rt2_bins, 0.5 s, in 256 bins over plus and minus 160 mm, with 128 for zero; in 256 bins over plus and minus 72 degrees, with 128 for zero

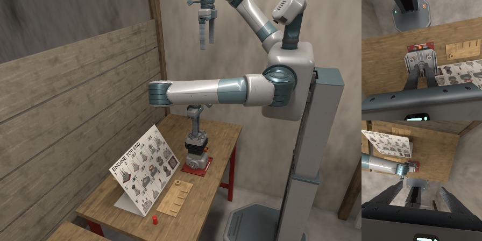R 438 -61 705, 0 0 -100, 0 -100 0, 128. L 464 70 243, 0 0 -100, 2 100 0, 21. Base. Camera 50 1110 977, 38 -78 -50, -91 -40 -6

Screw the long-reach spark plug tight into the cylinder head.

0 128 128 128 128 128 128 0 128 128 128 128 128 128 191 128 128 128
